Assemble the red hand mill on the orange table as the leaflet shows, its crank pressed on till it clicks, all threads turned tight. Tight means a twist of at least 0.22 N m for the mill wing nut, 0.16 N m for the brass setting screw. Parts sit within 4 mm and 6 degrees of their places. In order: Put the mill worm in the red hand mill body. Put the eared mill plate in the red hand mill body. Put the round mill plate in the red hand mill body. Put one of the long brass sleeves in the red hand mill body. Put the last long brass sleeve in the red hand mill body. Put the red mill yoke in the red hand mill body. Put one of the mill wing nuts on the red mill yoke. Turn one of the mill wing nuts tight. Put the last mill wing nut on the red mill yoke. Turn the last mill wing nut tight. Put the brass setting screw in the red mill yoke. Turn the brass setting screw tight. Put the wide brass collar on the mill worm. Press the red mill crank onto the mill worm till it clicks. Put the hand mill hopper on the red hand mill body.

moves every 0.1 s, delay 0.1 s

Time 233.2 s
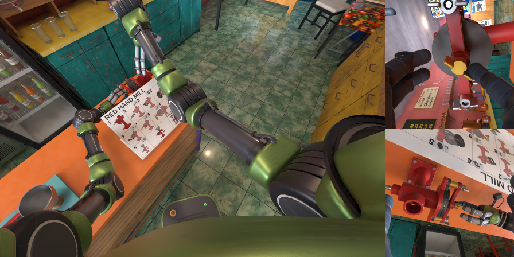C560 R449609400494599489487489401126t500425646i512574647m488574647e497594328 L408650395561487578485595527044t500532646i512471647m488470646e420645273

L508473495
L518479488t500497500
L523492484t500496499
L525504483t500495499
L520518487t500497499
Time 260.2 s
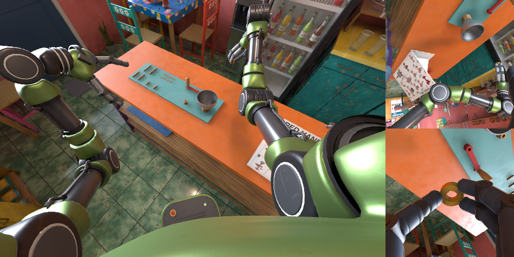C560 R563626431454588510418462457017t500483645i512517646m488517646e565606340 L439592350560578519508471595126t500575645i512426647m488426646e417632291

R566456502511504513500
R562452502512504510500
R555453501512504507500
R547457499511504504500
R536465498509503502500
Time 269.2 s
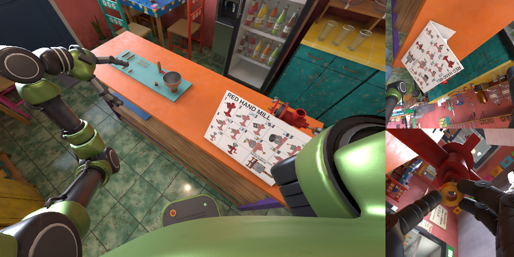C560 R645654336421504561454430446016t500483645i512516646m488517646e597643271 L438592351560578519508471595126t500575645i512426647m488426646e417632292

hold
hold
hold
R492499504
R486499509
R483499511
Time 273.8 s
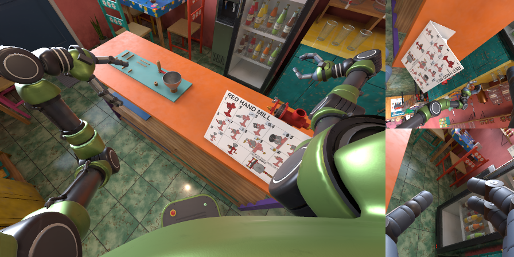C560 R632626422450533580543429556038t500472645i512527647m488527646e607597324 L438592351560578519508471595126t500575645i512426647m488426646e417632291

R429514542476513499500
R427514537476515499500
R424513532476516498500
R422513527477517499500
R420512521477519499500
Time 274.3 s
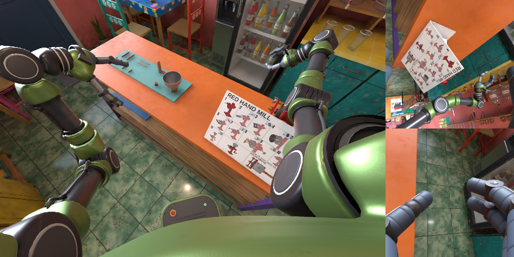C560 R602633439466561572555451568038t500472645i512527647m488527646e588599336 L439592351560578519508471595126t500575645i512426647m488426646e417632291

R419511515477520499500
R417509508477521500500
R416507502477522500500
R416505495476522500500
R418502490476522500500
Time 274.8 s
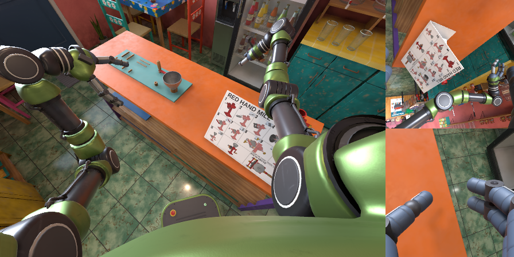C560 R568639445486583554575473561038t500472645i512527647m488527646e568600342 L439592351560578519508471595126t500575645i512426647m488426646e417632291

R425499486477521500500
R434497483480519499500
R450495484484515499500
R465495486488510499500
R481496491493506499500
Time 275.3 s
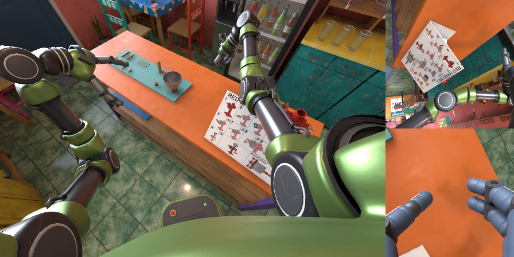C560 R540639440498596529589488544038t500472645i512527647m488527646e553597345 L439592350560578519508471595126t500575645i512426647m488426646e418632291

hold
hold
hold
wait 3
R501498497
hold
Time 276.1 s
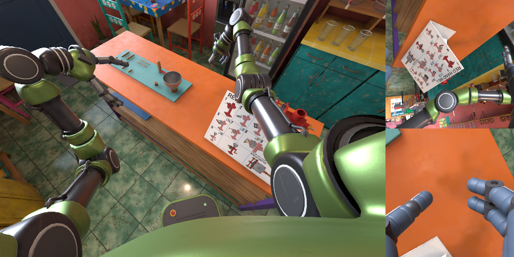C560 R537638438500597525591490541038t500472645i512527647m488527646e552596346 L439592350560578519508471595126t500575645i512426647m488426646e418632291

hold
hold
hold
B502501500
B507506500
B514512500
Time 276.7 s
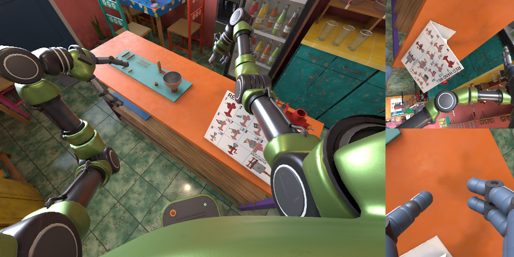C560 R537638438500597525591490541038t500472645i512527647m488527646e551597347 L439592351560578519508471595126t500575645i512426647m488426646e416632292

B521518500
B528523500
B535528499
B540533499
B543536499
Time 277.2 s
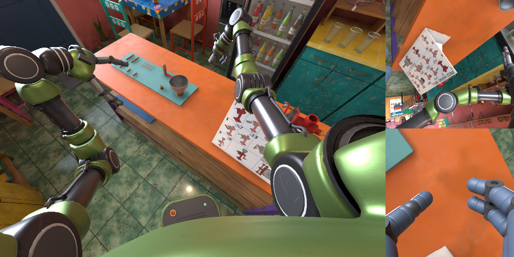C560 R537638439500597525591490541038t500472645i512527647m488527646e549596348 L438592351560578519508471595126t500575645i512426647m488426646e415632294

B546539500
B549540500
B550541499
B549541499
B548540500
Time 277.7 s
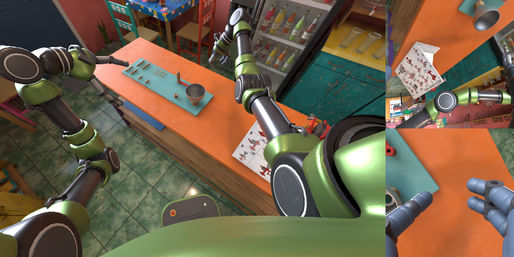C560 R537638438500597525591490541038t500472645i512527647m488527646e549597348 L439592351560578519508471595126t500575645i512426647m488426646e415632293

B546538500
B543535499
B538532499
B532527500
R502499497 B526522500
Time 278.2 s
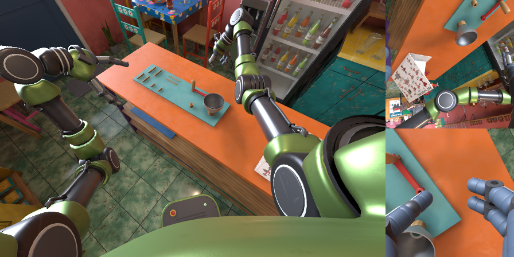C560 R537638438500597525591489541038t500472645i512527647m488527646e551597346 L439592350560578519508471595126t500575645i512426647m488426646e417632291

B520516500
B513510500
B505504500
hold
hold
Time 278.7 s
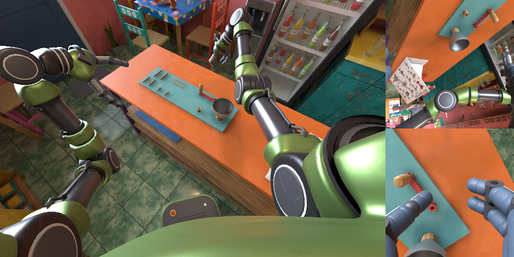C560 R538638437500597525591489541038t500472645i512527647m488527646e553597344 L439592350560578519508471595126t500575645i512426647m488426646e419632290

hold
hold
hold
hold
hold
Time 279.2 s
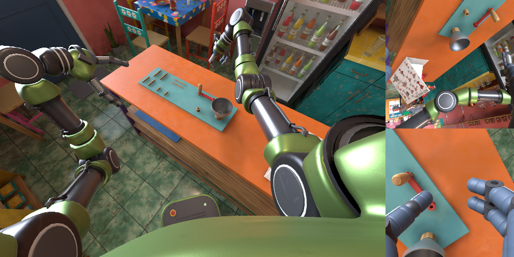C560 R537638438500597525591490541038t500472645i512527647m488527646e552596346 L439592351560578519508471595126t500575645i512426647m488426646e418632291

hold
R500510490498500500500t500498500i500502500m500502500
R499524482495500500500
R497542472493500500500t500498500
R496552466493500500500
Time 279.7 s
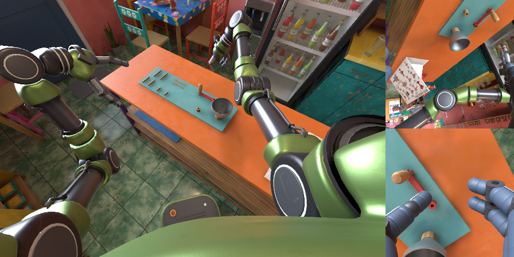C560 R537643435500598522591491541041t500470645i512529647m488529646e551602344 L439592350560578519508471595126t500575645i512426647m488426646e418632291

R496560460491500500500
R497562458490500500500
R498561460488500500500
R499556465488500500500
R499546475491500500500
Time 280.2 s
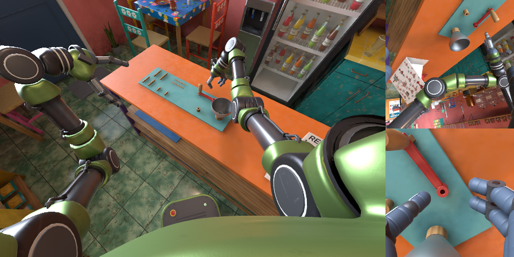C560 R535668419500600507591497542042t500470645i512529647m488529646e551617335 L439592351560578519508471595126t500575645i512426647m488426646e418632291

R499535484494500500500
R499520491
R500509495
hold
hold
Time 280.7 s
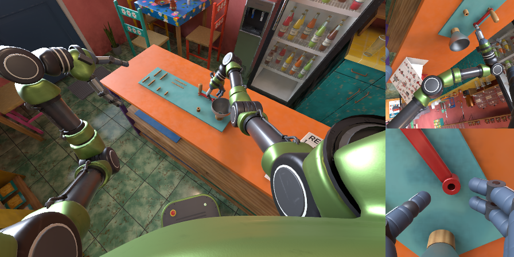C560 R535680413500600500591500542042t500470645i512529647m488529646e551618334 L439592351560578519508471595126t500575645i512426647m488426646e418632291

R500498499
hold
R500501499t500505500i500495500m500496500
R499507500
R499513500t500505500i500495500m500496500
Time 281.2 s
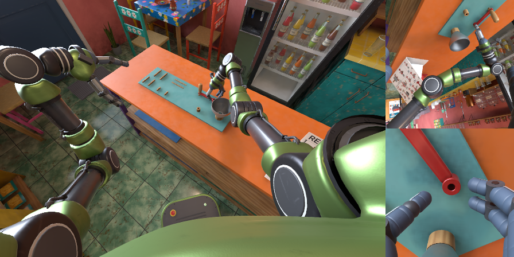C560 R535681414500600500591500542036t500473645i512526647m488527646e551617334 L439592351560578519508471595126t500575645i512426647m488426646e418632291

R500515500t500505500i500495500m500496500
R500515499t500505500i500495500m500496500
R500513499t500505500i500495500m500496500
R500509498t500505500i500495500m500496500
Rt500505500i500495500m500496500
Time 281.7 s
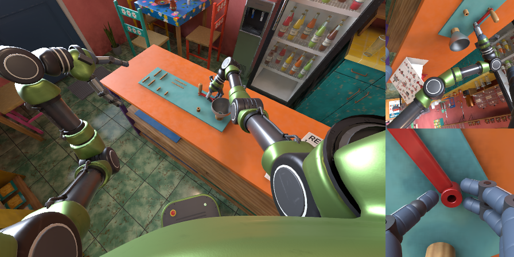C560 R535688414500600500591500542023t500480645i512519647m488521646e551615336 L439592351560578519508471595126t500575645i512426647m488426646e418632291

Rt500505500i500495500m500496500
Rt500505500i500495500m500496500
Rt500499500i500499500m500496500
Rt500508496i500493497m500495498
Rt500526486i500479490m500481492
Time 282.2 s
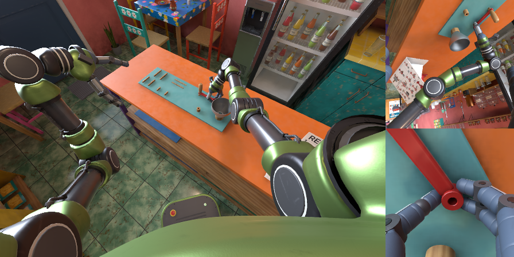C560 R535688414500600500591500542015t500483645i512515647m488517646e551615336 L439592351560578519508471595126t500575645i512426647m488426646e418632291

Rt500539473i500468482m500470484
R500496499t500541469i500465479m500466481
R501486499t500538472
R503474501502499501500t500537474i500464479
R510464509509496503500
